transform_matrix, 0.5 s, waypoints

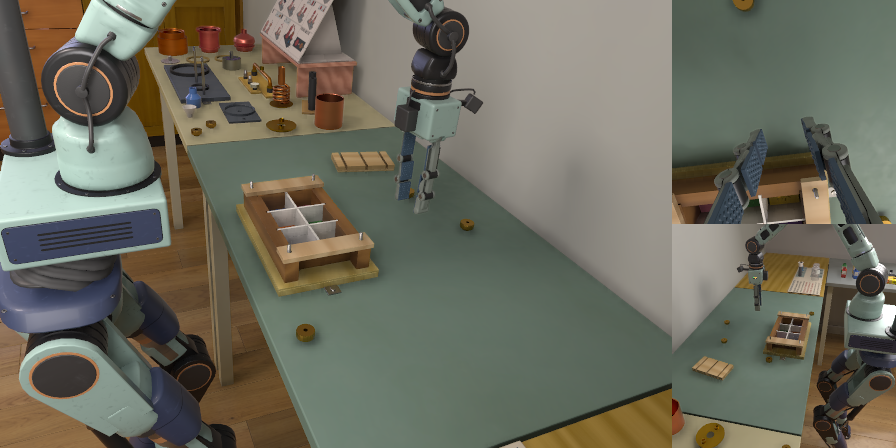R 517 -83 119, -2 0 -100, 13 -99 0, 43. Base. Camera 39 -813 564, 36 78 -51, 92 -38 6
matrix: 0.991 0.133 -0.016 0.517 0.133 -0.991 0.000 -0.083 -0.016 -0.002 -1.000 0.119; gripper: 0.043
base: 0.000 0.000 0.000

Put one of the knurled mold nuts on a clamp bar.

matrix: 0.972 0.235 -0.001 0.658 0.235 -0.972 0.001 -0.057 0.000 -0.001 -1.000 0.078
